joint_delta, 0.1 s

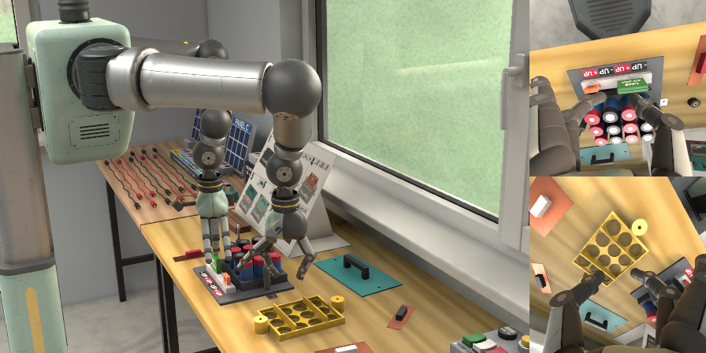R joints 91 49 -121 118 -63 -13 16, 409 -246 121, 0 0 -100, -77 64 0, 37, tips 0 -28 145, 23 102 129, 0 27 147, -23 102 129. L joints 85 7 -118 116 -66 -16 94, 325 6 105, 0 0 -100, 22 97 0, 33, tips 0 26 144, 23 -96 135, 0 -25 146, -23 -101 131. Torso joints 801. Base. Camera -126 -1477 754, 35 89 -29, 92 -38 -4

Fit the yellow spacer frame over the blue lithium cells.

R481501513473503501675499t500500500i500500500m500499500r500500500 L539584467590520484359501t500500500i500494495m500500500r500498499 T498 B500500500
